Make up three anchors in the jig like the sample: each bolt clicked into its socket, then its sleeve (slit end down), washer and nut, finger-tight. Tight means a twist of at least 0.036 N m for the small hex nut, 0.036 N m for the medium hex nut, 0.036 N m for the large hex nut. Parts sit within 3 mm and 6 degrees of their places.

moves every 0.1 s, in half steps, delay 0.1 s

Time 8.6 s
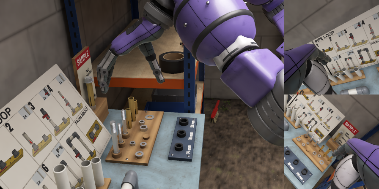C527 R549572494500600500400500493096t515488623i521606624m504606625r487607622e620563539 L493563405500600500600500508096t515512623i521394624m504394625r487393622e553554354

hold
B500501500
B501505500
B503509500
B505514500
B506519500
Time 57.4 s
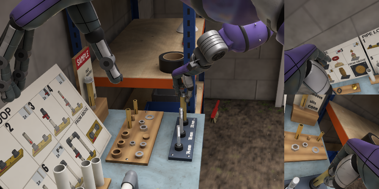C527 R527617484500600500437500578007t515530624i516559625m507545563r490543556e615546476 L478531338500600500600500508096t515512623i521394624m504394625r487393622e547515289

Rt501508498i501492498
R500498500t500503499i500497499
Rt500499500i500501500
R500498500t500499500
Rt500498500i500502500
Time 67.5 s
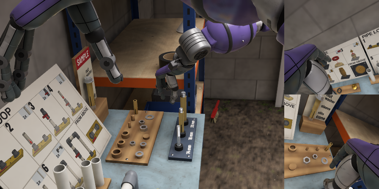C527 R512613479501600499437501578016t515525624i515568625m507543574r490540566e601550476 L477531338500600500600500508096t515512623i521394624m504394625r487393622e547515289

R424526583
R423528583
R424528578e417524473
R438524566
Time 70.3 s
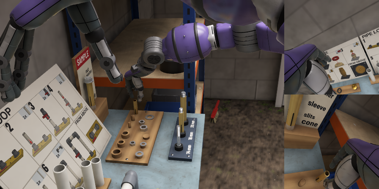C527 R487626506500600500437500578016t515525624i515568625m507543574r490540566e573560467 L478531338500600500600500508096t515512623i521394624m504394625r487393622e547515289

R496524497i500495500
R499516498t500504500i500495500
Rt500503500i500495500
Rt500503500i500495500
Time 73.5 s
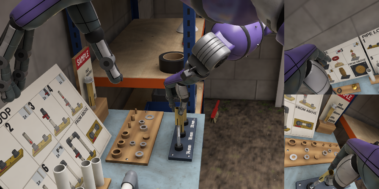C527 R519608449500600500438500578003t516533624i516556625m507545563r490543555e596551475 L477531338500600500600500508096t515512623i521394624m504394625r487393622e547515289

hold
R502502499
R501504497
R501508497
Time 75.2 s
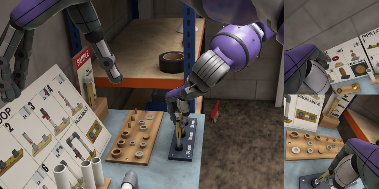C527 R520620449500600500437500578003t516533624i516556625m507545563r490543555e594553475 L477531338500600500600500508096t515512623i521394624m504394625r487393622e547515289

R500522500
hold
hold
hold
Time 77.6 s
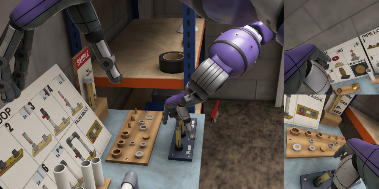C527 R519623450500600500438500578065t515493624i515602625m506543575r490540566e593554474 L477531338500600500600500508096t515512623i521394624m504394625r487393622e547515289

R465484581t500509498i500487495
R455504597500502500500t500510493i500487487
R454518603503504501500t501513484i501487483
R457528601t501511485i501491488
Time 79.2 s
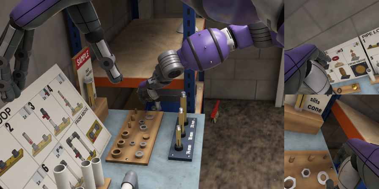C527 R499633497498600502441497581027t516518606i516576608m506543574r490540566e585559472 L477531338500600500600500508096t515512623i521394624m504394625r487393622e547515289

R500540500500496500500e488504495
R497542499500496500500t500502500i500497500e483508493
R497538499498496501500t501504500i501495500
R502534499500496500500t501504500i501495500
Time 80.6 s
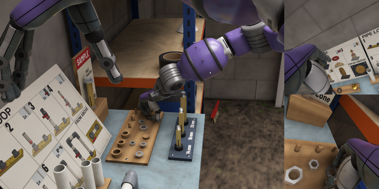C527 R498644497498600502438497578016t517524606i517566608m506543573r490540565e582562471 L478531338500600500600500508096t515512623i521394624m504394625r487393622e547515289

Rm500500497r500500497
Rm500500497r500500497
R500500500
R504480498m500500497r500500497
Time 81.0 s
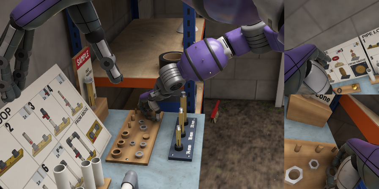C527 R498644497498600502438497578015t517525607i518567608m506544569r490540561e582562471 L478531338500600500600500508096t515512623i521394624m504394625r487393622e547515289

R508454498
R520428491
R534416483m500501498r500501499
R549416478
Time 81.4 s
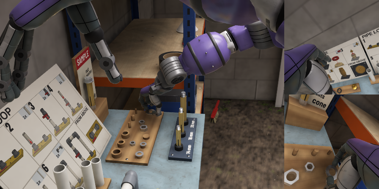C527 R500636496498600502438497578015t517525607i518567608m506544566r490540558e587558473 L477531338500600500600500508096t515512623i521394624m504394625r487393622e547515289

R558418473
R567426468
R570434466
R575446466
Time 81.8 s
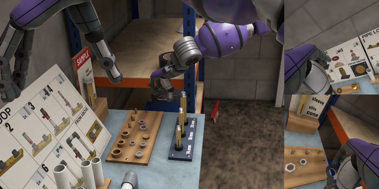C527 R511619491498600503438496578016t517525607i517567608m506545565r490541558e601549476 L477531338500600500600500508096t515512623i521394624m504394625r487393622e547515289

R570458466e572470497
R555482475e553482496
R536502483
R519508492
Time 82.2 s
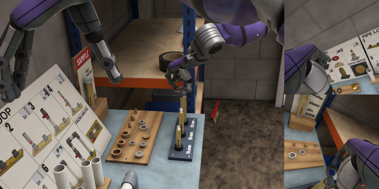C527 R525610485497600503438496578016t517525607i517567608m506545565r490541558e614543475 L478531338500600500600500508096t515512623i521394624m504394625r487393622e547515289

hold
hold
hold
hold
R497504499
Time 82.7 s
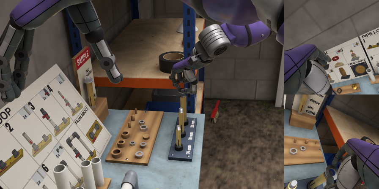C527 R528611484498600502438497578016t517525607i517567608m506545565r490541558e616542475 L477531338500600500600500508096t515512623i521394624m504394625r487393622e547515289

R497506499
R500508500
R501510502
R500512500
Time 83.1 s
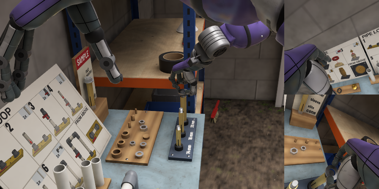C527 R527613484498600502438497578016t517525607i517567608m506545565r490541558e615543475 L477531338500600500600500508096t515512623i521394624m504394625r487393622e547515289

R500512500
R500512500
R500512500
R500512500
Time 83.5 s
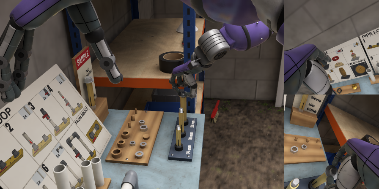C527 R527615484498600502438497578016t517525607i517567608m506545565r490541558e615543475 L477531338500600500600500508096t515512623i521394624m504394625r487393622e547515289

hold
hold
hold
Rt500502498i501496499r500501500
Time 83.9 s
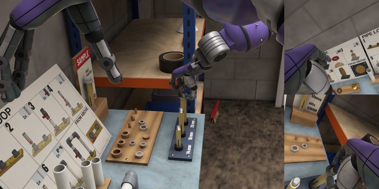C527 R527616484498600502438497578016t517525607i517567608m506545565r490541558e614543475 L477531338500600500600500508096t515512623i521394624m504394625r487393622e547515289

R500498500t500501500i500499500r500501500
Rt500499500i500501500r500499500
Rt500498500i500502500r500499500
Rt500497500i500503500
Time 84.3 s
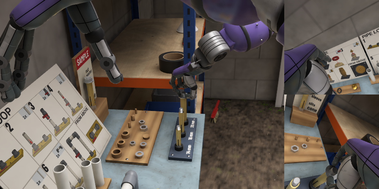C527 R527616484498600502438497578016t517524607i518567608m506545565r490541558e614543475 L477531338500600500600500508096t515512623i521394624m504394625r487393622e547515289

Rt499494500i499507500m500499504r500499503
Rt498493500i498509499m500500506r500499506
Rt499495500i499507499m500500506
Rm500500505r500500505
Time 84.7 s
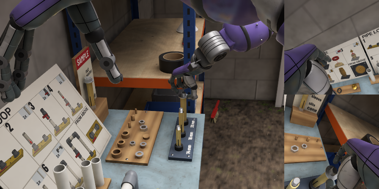C527 R527616484498600502438497578027t516518607i516575608m506544570r490540562e614543475 L477531338500600500600500508096t515512623i521394624m504394625r487393622e547515289

R500498500t501504499i501496500m500499504r500500503
R499484498t500504499i500497500
R493470492t500505499i500496499m500500498r500501498
R478478476t500501500i499500500m500501500r500500501
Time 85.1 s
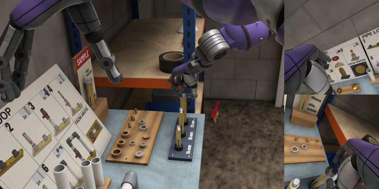C527 R527614483498600502438497578023t516520606i517574608m506543574r490540566e615543475 L477531338500600500600500508096t515512623i521394624m504394625r487393622e547515289

R459496454i500498500r499500500
R442518436m500500502r500500502
R435528426
R433534423t500503499i500496499m500500498r500500498
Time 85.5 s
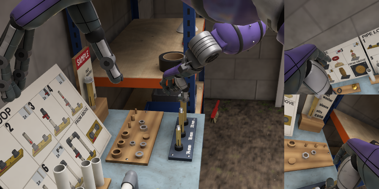C527 R518614473498600502438497578022t516521606i517572607m506544574r490540566e607546476 L477531338500600500600500508096t515512623i521394624m504394625r487393622e547515289

R430538422t500501500i500500501m500499500r500499500
R430540422i500501500m500500501r500500501
R431542424m500500501r500500501
R433542423i500501500e409542463
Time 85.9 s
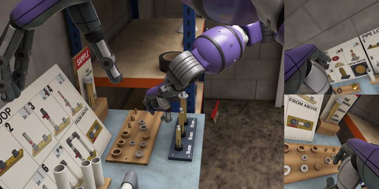C527 R504622457498600502438497578021t516522606i517572608m506543574r490540566e588556473 L477531338500600500600500508096t515512623i521394624m504394625r487393622e547515289

R437542427
R448532442
R464526458
R480512477
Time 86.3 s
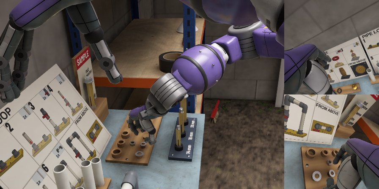C527 R492630444499600502438497578021t516522606i517572608m506544574r490540566e571564465 L477531338500600500600500508096t515512623i521394624m504394625r487393622e547515289

R493504492
R500500500
hold
R500502500
R500514500
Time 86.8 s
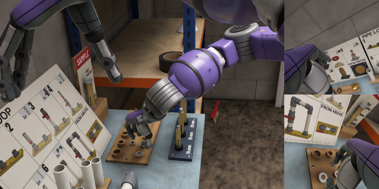C527 R490631442498600502438497578021t516522606i517572608m506544574r490540566e568566463 L477531338500600500600500508096t515512623i521394624m504394625r487393622e547515289

R500528500
R500538500
R501540502t500503500i500497500
R501536502t501505500i501495500
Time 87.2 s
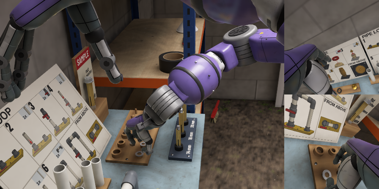C527 R490637442498600502438497578021t516522606i517572608m506544574r490540566e567568462 L477531338500600500600500508096t515512623i521394624m504394625r487393622e547515289

R502532499i501495500
R500518500i501495500
R500506500i500495500
Rt500502500i500495500
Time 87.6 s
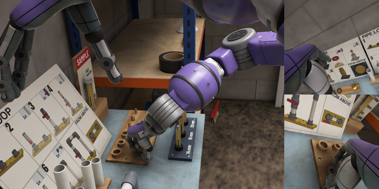C527 R490642442498600502438497578013t517527606i518566608m506544574r490540566e567570461 L477531338500600500600500508096t515512623i521394624m504394625r487393622e547515289

Rt500502500i500495500
Rt500504500i500495500
Rt500500499i500499499
Rt500503498i501497497m500500498r500500498
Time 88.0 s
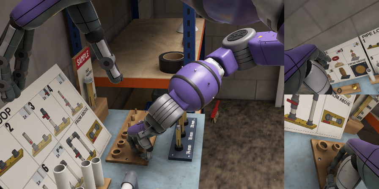C527 R490642442498600502438497578010t517528607i518562609m506544574r490540566e567570461 L478531338500600500600500508096t515512623i521394624m504394625r487393622e547515289

Ri501496497m500500497r500500497
Rt501504499i501495498m500500497r500500497
Rt500503499m500500497r500500497
Rm500500497r500500497
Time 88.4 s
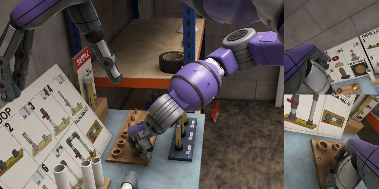C527 R490642442498600502438497578010t518529606i518563608m506544571r490540563e567570462 L478531338500600500600500508096t515512623i521394624m504394625r487393622e547515289

Rm500500497r500500497
R500498500
R505480504m500500497r500501498
R512458509
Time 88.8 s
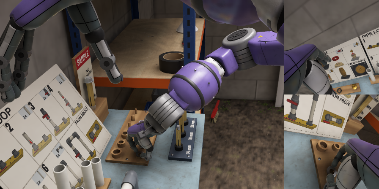C527 R491641442498600502438497578010t518529607i518563608m506544568r490540560e567570462 L477531338500600500600500508096t515512623i521394624m504394625r487393622e547515289

R528440521
R547432536m500501498r500501499
R563438545499500498500
R570444548
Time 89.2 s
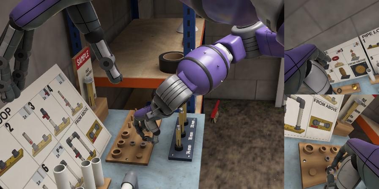C527 R498629448498600502438497578010t518529607i518563608m506544565r490542558e574564467 L477531338500600500600500508096t515512623i521394624m504394625r487393622e547515289

R574452551
R573458554
R574464555
R572470552
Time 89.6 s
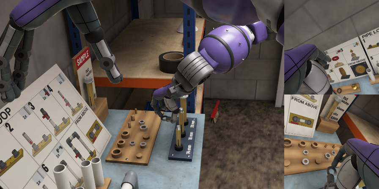C527 R513620458498600502438497578010t518529607i518563608m506545564r490542558e591555474 L477531338500600500600500508096t515512623i521394624m504394625r487393622e547515289

R560484543
R543494529
R522500515
hold
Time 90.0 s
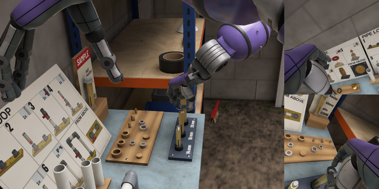C527 R524616466498600502438497578010t518529607i518563608m506545564r490542558e605547476 L478531338500600500600500508096t515512623i521394624m504394625r487393622e547515289

hold
hold
R498502501
R498504501
R498506501
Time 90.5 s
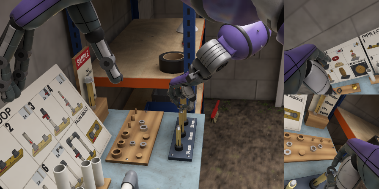C527 R524617466499600502438498578010t518529607i518563608m506545564r490542558e606546476 L477531338500600500600500508096t515512623i521394624m504394625r487393622e547515289

R498508501
R500510500
R500512500
R500512500
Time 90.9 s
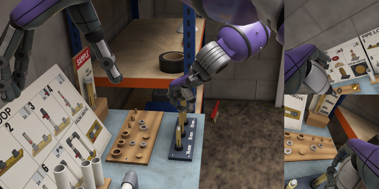C527 R524619466499600502438498578010t518529607i518563608m506545564r490542558e606546476 L477531338500600500600500508096t515512623i521394624m504394625r487393622e547515289

R498512501
R500512500
R500508500
R500504500
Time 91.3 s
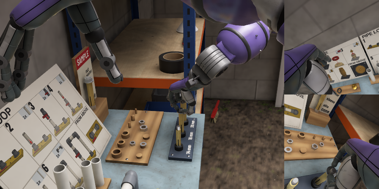C527 R524621466499600502438498578010t518529607i518563608m506545564r490542558e605547476 L478531338500600500600500508096t515512623i521394624m504394625r487393622e547515289

hold
hold
hold
hold
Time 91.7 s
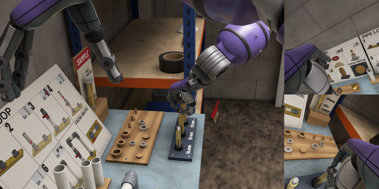C527 R524621466499600502438498578010t518529607i518563608m506545564r490542558e605547476 L477531338500600500600500508096t515512623i521394624m504394625r487393622e547515289

R500502500
hold
hold
Rt500502499i501497499
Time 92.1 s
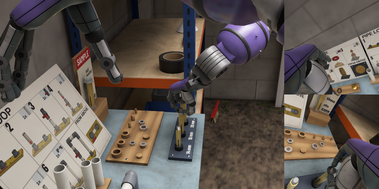C527 R524621466499600502438498578010t518529607i518563608m506545564r490542558e605547476 L478531338500600500600500508096t515512623i521394624m504394625r487393622e547515289

R500500500t500501500i500499500
Rt500499500i500501500
Rt500498500i500502500
Rt500497500i500503499
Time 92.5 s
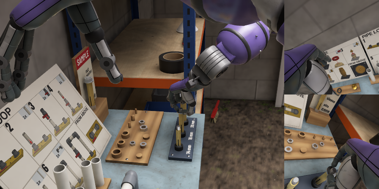C527 R524621466499600502438498578011t518528607i518564608m506545564r490542558e605547476 L477531338500600500600500508096t515512623i521394624m504394625r487393622e547515289

Rt499494501i499507500m500499504r500499503
Rt499493500i499508500m500500506r500499505
Ri499506500m500500506r500499506
Rm500500506r500499505
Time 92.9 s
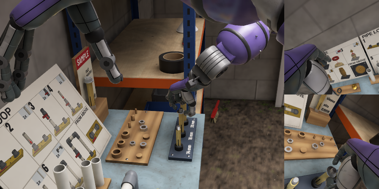C527 R524621466499600502438498578021t517521607i517571608m506544569r490541561e605547476 L477531338500600500600500508096t515512623i521394624m504394625r487393622e547515289

R500498500t500502499i500499499m500499505r500499504
R497484499t500504499i500496499m500499502r500500501
R491470496t500503500i500498500m500500501r500500501
R471480489t500502500i500499500
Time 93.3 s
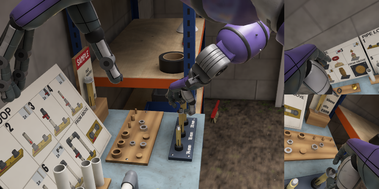C527 R524619466499600502438498578019t517523606i517570607m506543574r490540566e605547476 L477531338500600500600500508096t515512623i521394624m504394625r487393622e547515289

R446500480t500503499i500497499m500500497r500500498
R425524471t500499500i500499500m500500501r500501500
R413540466t500499500i500501500m500500501r500500501
R409548463i500502501e407550476
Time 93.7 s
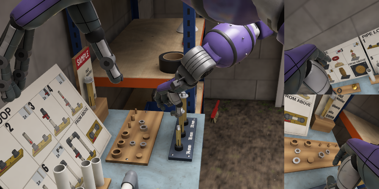C527 R512620462499600502438498578016t517524606i517568607m506543573r490541565e596552475 L477531338500600500600500508096t515512623i521394624m504394625r487393622e547515289

R413548466
R427540471
R452532479
R474518489
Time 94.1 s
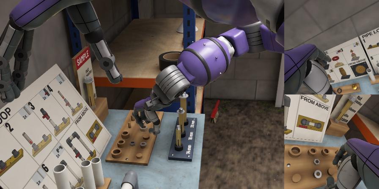C527 R495630455499600502438498578018t517524606i517570608m506544574r490540566e578561469 L477531338500600500600500508096t515512623i521394624m504394625r487393622e547515289

hold
hold
hold
hold
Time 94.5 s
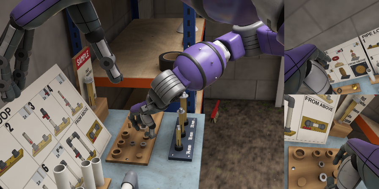C527 R493631454499600502438498578018t517524606i517570608m506544574r490540566e575563467 L478531338500600500600500508096t515512623i521394624m504394625r487393622e547515289

R500514500
R500530500
R501540502
R500540500t501503500i500497500
